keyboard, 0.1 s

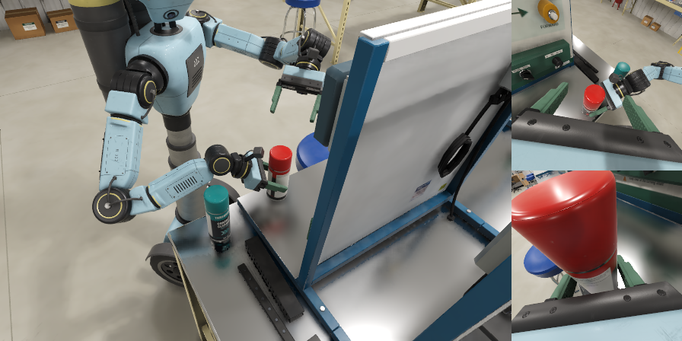R 89 696 660, 85 51 14, 16 1 -99, 66. L 111 488 711, -30 56 -77, -93 0 36, 100. Camera 793, 2 71 71, 100 -2 0

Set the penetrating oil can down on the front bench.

R> x38
